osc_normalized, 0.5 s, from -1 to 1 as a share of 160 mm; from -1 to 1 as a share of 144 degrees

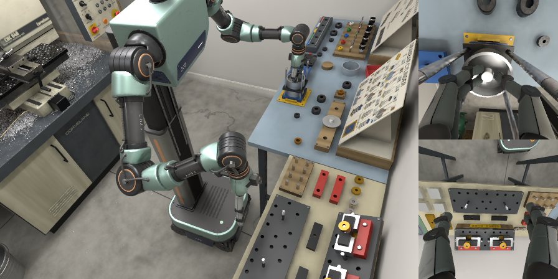R 438 -362 1097, 12 2 -99, 0 100 2, 126, tips 0 -75 146, 12 74 147, -12 74 147. L 417 429 956, 0 2 -100, -10 -99 -2, 18, tips 0 19 145, 12 -16 147, -12 -17 147. Base. Camera 607 -760 1866, -37 57 -74, 91 39 -15

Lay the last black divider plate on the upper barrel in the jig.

[0.000, 0.002, 0.000, 0.000, 0.000, 0.000, -1.00, 0.000, 0.000, 0.000, 0.000, 0.000, 0.000, 0.000, 0.000, 0.000, -0.002, 0.001, 0.481, -0.004, 0.001, 0.000, 0.62, 0.000, -0.002, 0.000, 0.000, -0.018, 0.000, 0.000, -0.009, 0.000, 0.000, 0.000, 0.000]
